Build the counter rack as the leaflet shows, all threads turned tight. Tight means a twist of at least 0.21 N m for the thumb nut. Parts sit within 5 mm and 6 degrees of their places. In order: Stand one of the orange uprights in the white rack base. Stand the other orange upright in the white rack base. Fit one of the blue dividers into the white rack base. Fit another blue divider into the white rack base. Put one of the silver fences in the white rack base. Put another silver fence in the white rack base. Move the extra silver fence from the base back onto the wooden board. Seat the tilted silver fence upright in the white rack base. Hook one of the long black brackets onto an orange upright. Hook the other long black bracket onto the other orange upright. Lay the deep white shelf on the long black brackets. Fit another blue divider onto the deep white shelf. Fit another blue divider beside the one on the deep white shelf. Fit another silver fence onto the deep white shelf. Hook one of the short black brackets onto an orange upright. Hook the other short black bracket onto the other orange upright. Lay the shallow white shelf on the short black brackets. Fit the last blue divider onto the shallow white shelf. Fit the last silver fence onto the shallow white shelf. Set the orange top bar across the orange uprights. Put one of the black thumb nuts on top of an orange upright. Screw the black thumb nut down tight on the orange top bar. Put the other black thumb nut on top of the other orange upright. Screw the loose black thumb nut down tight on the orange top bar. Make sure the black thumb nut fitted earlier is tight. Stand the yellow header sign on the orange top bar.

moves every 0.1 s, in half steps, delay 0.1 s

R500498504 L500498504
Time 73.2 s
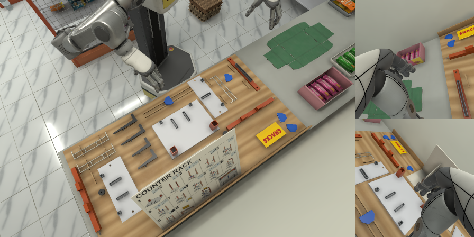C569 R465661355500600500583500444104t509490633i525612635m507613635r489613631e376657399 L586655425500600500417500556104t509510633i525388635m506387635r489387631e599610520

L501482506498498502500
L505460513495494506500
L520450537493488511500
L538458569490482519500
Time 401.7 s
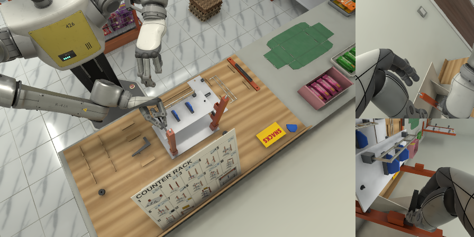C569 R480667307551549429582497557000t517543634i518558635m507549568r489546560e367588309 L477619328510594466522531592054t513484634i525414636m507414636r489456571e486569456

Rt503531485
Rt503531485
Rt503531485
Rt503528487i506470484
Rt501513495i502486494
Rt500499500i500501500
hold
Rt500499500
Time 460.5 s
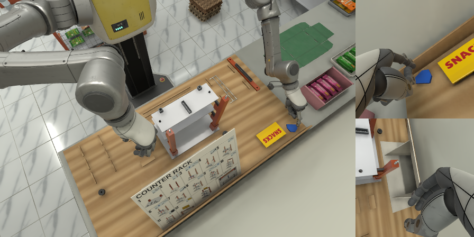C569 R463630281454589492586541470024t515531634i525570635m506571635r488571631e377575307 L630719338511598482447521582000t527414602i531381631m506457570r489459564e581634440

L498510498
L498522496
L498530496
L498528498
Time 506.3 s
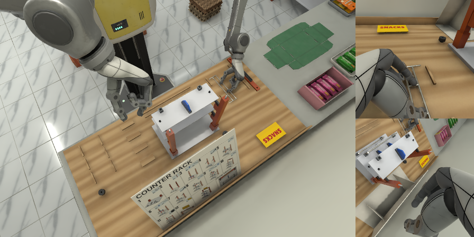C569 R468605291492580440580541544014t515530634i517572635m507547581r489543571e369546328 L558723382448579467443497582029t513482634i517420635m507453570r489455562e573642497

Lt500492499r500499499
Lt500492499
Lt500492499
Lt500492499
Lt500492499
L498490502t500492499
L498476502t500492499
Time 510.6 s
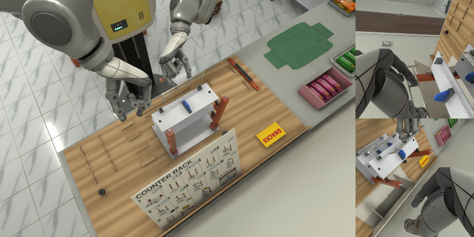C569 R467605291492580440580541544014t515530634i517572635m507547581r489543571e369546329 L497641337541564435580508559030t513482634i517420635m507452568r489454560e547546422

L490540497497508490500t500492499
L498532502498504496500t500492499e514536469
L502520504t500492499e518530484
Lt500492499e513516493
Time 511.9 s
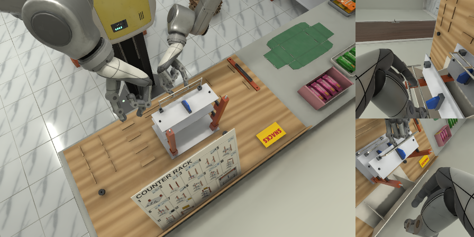C569 R467605291492580440580541544014t515530634i517572635m507547581r489543571e369546329 L495650335542560432584504555030t513482634i517420635m507452568r489454560e546553410

Lt500492499
L498502502t500492499
L496508502496496498500t500492499e498514482
L496510502494494495500t500492499e499518476
Lt500492499
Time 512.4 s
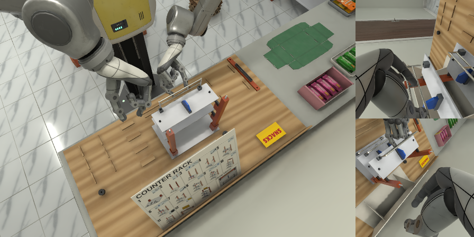C569 R467605291492580440580541544014t515530634i517572635m507547581r489543571e369546329 L495651335543559432583504556030t513482634i517420635m507452568r489454560e546554409

Lt500492499
Lt500492499
Lt500492499
L500500504t500492499
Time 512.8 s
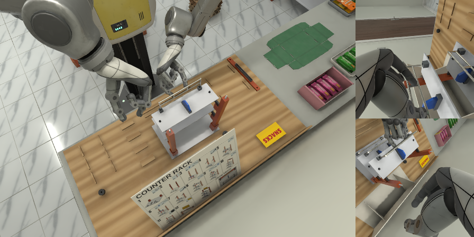C569 R467605291492580440580541544014t515530634i517572635m507547581r489543571e369546329 L494651335545558432582503557030t513482634i517420635m507452568r489454560e545555407

L498504502498502500500t500492499e512516497
L498504502t500492499e517522496
L500502502498500500500t500492499
Lt500492499
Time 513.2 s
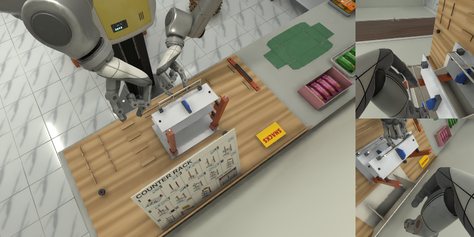C569 R467605291492580440580541544014t515530634i517572635m507547581r489543571e369546329 L494652335544557431583504556030t513482634i517420635m507452568r489454560e547557407

L500502504502500502500t500492499e512514503
L500506502504500502500t500492499e518518504
L502506500506500505500t500492499
L502506500507500505500t500492499
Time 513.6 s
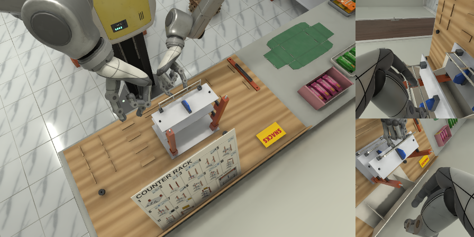C569 R467605291492580440580541544014t515530634i517572635m507547581r489543571e369546329 L494653335544559432583504556030t513482634i517420635m507452568r489454560e549560407

L502506500507500505500t500492499
L500506502507500505500t500492499
L500506502t500492499
L500506502t500492499
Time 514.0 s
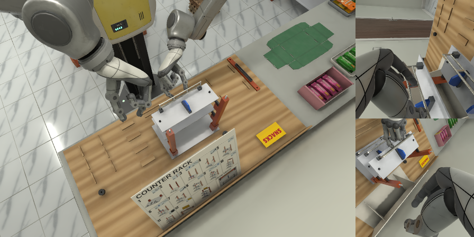C569 R467605291492580440580541544014t515530634i517572635m507547581r489543571e369546329 L495655335542564435582504556030t513482634i517420635m507452568r489454560e550560408

L498504504t500492499
Lt500492499
Lt500492499
Lt500492499
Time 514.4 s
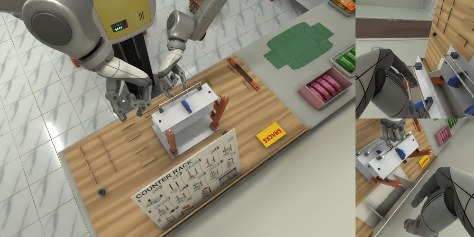C569 R467605291492580440580541544014t515530634i517572635m507547581r489543571e369546329 L494656335541564436582504557030t513482634i517421635m507452568r489454560e550561407

Lt500492499
Lt500492499
Lt500493499i500507499
Lt499499500i499499500m500501504r500501503
Lt498508500i499489500m500500507r500501507
Lt498512500i499484500m500501511r500503510
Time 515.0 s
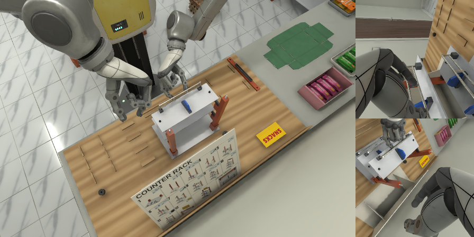C569 R467605291492580440580541544014t515530634i517572635m507547581r489543571e369546329 L494656335541564436582504557029t513482634i517420635m507453570r489454562e550561407

hold
hold
hold
hold
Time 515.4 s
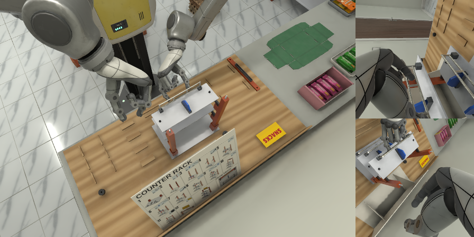C569 R467605291492580440580541544014t515530634i517572635m507547581r489543571e369546329 L494656335541564436582504557048t511493634i516405635m507453580r489457571e550561407

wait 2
L492486515
L485474528
L480468534e478464514
L478470532e449440506
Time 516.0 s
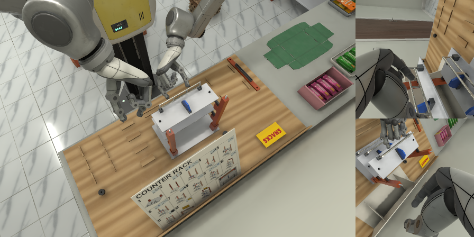C569 R467605291492580440580541544014t515530634i517572635m507547581r489543571e369546329 L493654338541564435582504556049t511494634i516405635m507453580r489457571e550559409

L486480520e453450503
Le478478501
hold
hold
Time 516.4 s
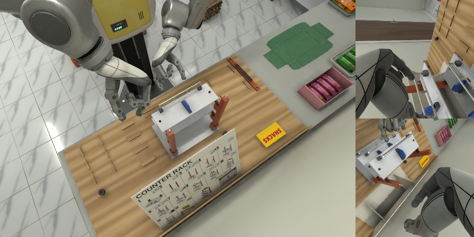C569 R467605291492580440580541544014t515530634i517572635m507547581r489543571e369546329 L490650342541564435582504556049t511494634i516405635m507453580r489457571e542550410

hold
hold
L497498506
Le494496497
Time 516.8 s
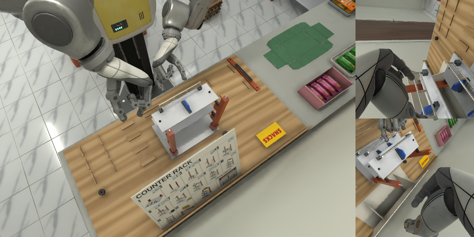C569 R468605291492580440580541544014t515530634i517572635m507547581r489543571e369546329 L490650342541564436582504557049t511494634i516405635m507453580r489457571e542550410

hold
L500498502
hold
hold
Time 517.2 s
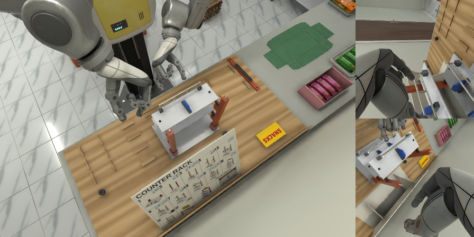C569 R467605291492580440580541544014t515530634i517572635m507547581r489543571e369546329 L490650342541564436582504556049t511494634i516405635m507453580r489457571e541549410

Li501499500m500500501
Lt499504501i502495501m499499513r500501506
Lt498510500i505493501m499489534r499498528
Lt498513500i506487500m499459550r498470554
Lt498512499i506491500m501444541r498441552
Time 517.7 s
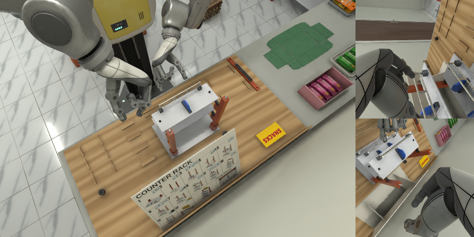C569 R467605291492580440580541544014t515530634i517572635m507547581r489543571e369546329 L490650342541564436582504557061t510501634i519398636m505449605r489458589e541549410

Li502495500m501454520r500440530
Li502497499m501474502r501459507
Lm500486499r501481499
Lr501491499
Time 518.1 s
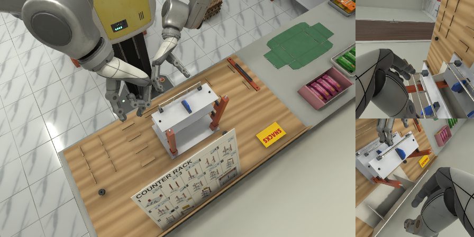C569 R467605291492580440580541544014t515530634i517572635m507547581r489543571e369546329 L490650342541564436582504557100t509510633i523390636m506396636r488396633e541549410

hold
hold
R500480502500506502500 L498470500500502502500t501494501i500506501m500505501r500503500
R500464502502514504500 L498444502504502504500t501491501i500509501m500509501r500507500
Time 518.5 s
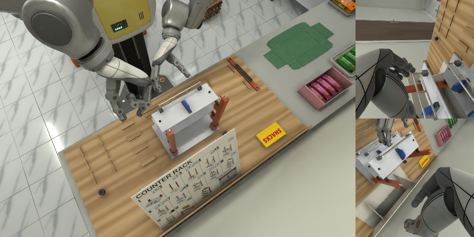C569 R467604291491580440580541544014t515530634i517572635m507547581r489543571e369546329 L490649342541565436583504556104t509510633i524388635m506388635r489387632e541549410

R490456501501522506500 L498446514511506513500t502488500i500511500m500511500r500510500
R476460495501526506500 L501464528518510522500t502489500i500511500m500511500r500511500
R461474486501530508500e504486515 L512484540521514529500t502490500i501510500m500511500r500511500
R452490478501532508500e498488514 L521500545523516529500t502490500i500510500m500511500r500511500
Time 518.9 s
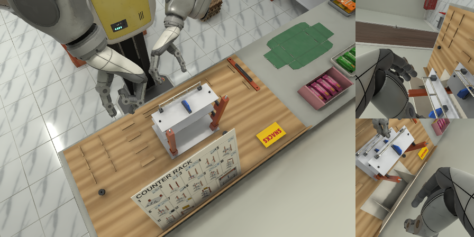C569 R464597290481580443584544533014t515530634i517572635m507547581r489543571e370543331 L489641344533572439584507553081t511497634i524401635m506400635r489398632e547545424

R448500476501534510500 L540512555525516529500t502490500i500511500m500511500r500511500
R446504478503534510500 L559518561525514525500t502489500i500511500m500511500r500511500
R444506480503532510500 L580528555524510519500t502489500i500511500m500511500r500511500
R444506480501532508500 L594536543521508512500t502490501i500511500m500511500r500510500
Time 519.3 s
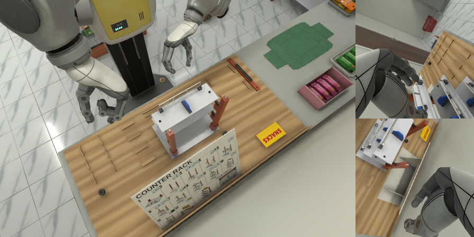C569 R452597284461579453586549511014t515530634i517572635m507547581r489543571e369541333 L498643357509587452588516545051t513483634i525416636m506415636r489414632e565559445

R446508478501530508500e500498504 L600546523517504508500t501491501i500511500m500511500r500511500
R452508478501528508500 L602550508516502504500t501491500i500506500m500506500r500506500
R464508484499520506500 L602552506516500500500t501496500i500505500m500505500r500506500
R471506489500512504500 L602552510516498500500i500501500m500501500r500504500e518542516
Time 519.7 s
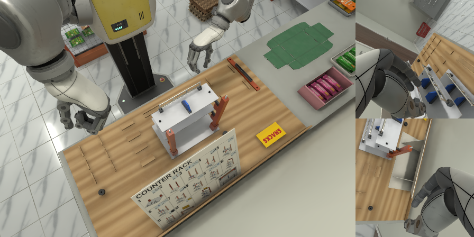C569 R442598281449577462584554495014t515530634i517572635m507547581r489543571e367541334 L516652361503592461588516544030t515473635i525427636m506427636r489425632e573572459

R480502496500506502500 L598550519514498500500t500496499i500504499m500503499e521552525
R492498501 L598548527512498499500t500499500i500501500m500501500e517548526
L596546537514496500500t500499500
L592546543514496502500
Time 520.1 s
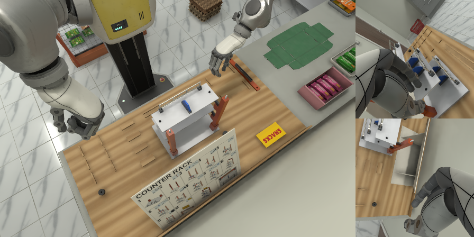C569 R438599279445576466583555490014t515530634i517572635m507547581r489543571e365542334 L541664366502596472588512547024t515469634i525430635m506429635r489428632e577582465

L587544548514496502500e507532527
L586542554514496500500e505528527
L583538564514496500500e501520526
L579534569514496502500e499518526
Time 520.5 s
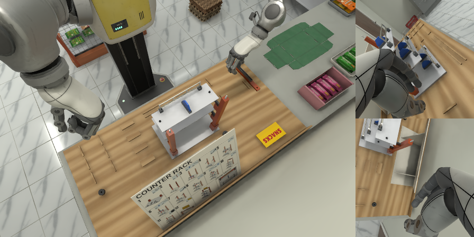C569 R438599279445576465583555490014t515530634i517572635m507547581r489543571e365542334 L560674377502598482586508550024t515470634i525430636m506429636r489429632e578588472

L574534573516496502500e499518526
L572534577516496502500
L568542576514498502500
L560552571512498501500
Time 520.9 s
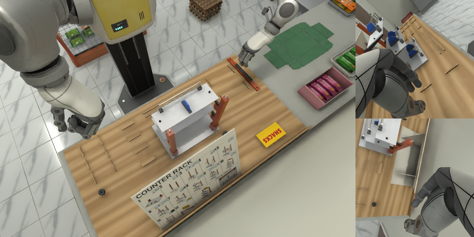C569 R438599279445576465583555490014t515530634i517572635m507547581r489543571e365542334 L574681391500600491585505553024t515470634i525430636m506429636r489429632e578592479

L546570560512498501500
L531582544508498501500
L515582526504498500500
L504574515
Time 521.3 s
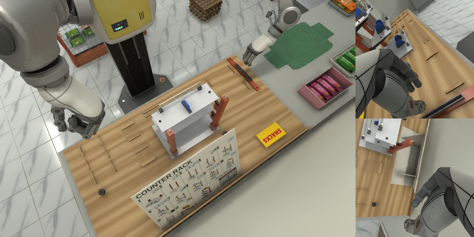C569 R438599279445576465583555490014t515530634i517572635m507547581r489543571e366542334 L586697405498600498584503554024t515470634i525430636m506429636r489429632e579597479

L497556506502500498500
L496540504
L494528503
L494520501
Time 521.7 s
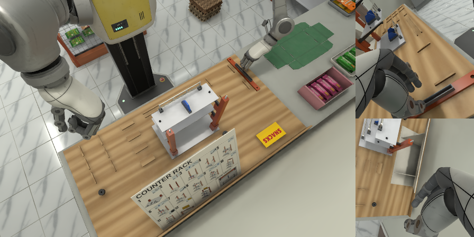C569 R438599279445576465583555490014t515530634i517572635m507547581r489543571e365542334 L586709406498600499584502554024t515470634i525430636m506429636r489429632e581603475

L496510502
hold
hold
hold
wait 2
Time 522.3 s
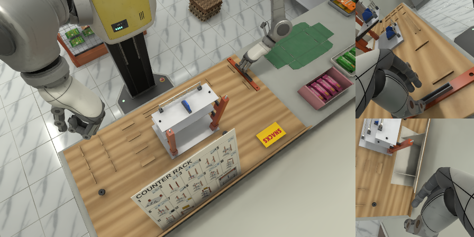C569 R438599279445576465583555490014t515530634i517572635m507547581r489543571e366542334 L586711406498600499584502554024t515470634i525430636m506429636r489429632e581605475

L496498498
hold
L496496498
hold
hold
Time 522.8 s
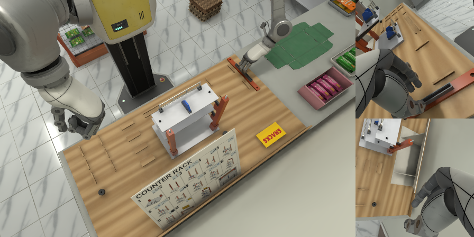C569 R438599279445576465583555490014t515530634i517572635m507547581r489543571e366542334 L585711406498600499584502554024t515470634i525430636m506429636r489429632e581605474

L496514502500500498500e504506484
L496530500
L496538500500500496500
L496538500
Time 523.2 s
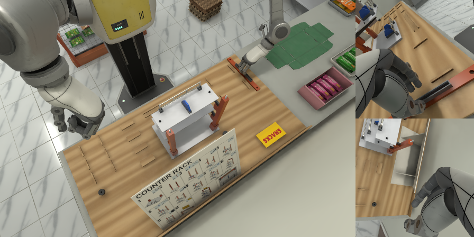C569 R438599279445576465583555490014t515530634i517572635m507547581r489543571e366542334 L585714406499600499584501554024t515470634i525430636m506429636r489429632e582606473

L498528502
L498516500
L498508502
hold
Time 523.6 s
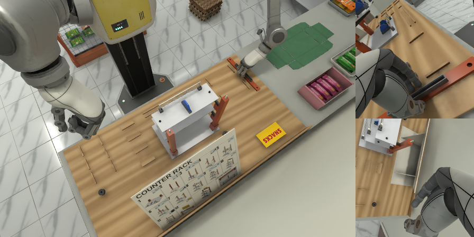C569 R438599279445576465583555490014t515530634i517572635m507547581r489543571e366542334 L585721406500600500584500554024t515470634i525430636m506429636r489429632e582610471

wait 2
Lt501496500i500504500m500504500r500504500
Lt501495500i500506500m500506500r500506500
Lt501495500i500506500m500506500
Lt501495500i500506500m500506500r500506500
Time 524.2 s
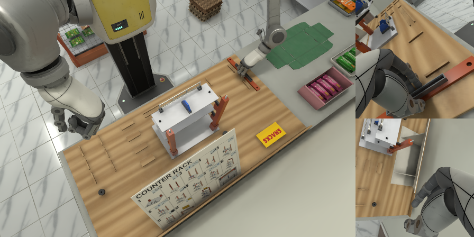C569 R438599279445576465583555490014t515530634i517572635m507547581r489543571e366542334 L585722406500600500584500554021t515468634i525432636m506431636r489431632e582610471

Lt501496500i500506499m500501499r500506500
Lt501496500i500506500r500506500
Lt500499500i500503500m500502499r500506500
Lt501487496i499507497m500505499r500503499
